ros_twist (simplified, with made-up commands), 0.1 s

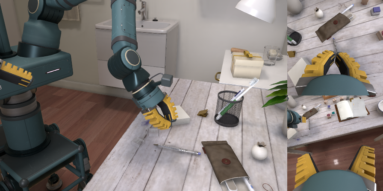R 496 -206 216, 66 21 -72, 26 -96 -4, 87. L 716 94 93, 59 22 -77, 0 -96 -27, 3. Camera 1023 -401 455, -56 70 -44, 78 62 1

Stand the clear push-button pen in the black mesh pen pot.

right_twist: {linear: {x: 0.000, y: 0.000, z: 0.000}, angular: {x: 0.00, y: 0.00, z: 0.00}}
right_gripper: {position: 0.087}
left_twist: {linear: {x: -0.031, y: -0.010, z: -0.117}, angular: {x: -0.51, y: -0.33, z: 0.65}}
left_gripper: {position: 0.021}
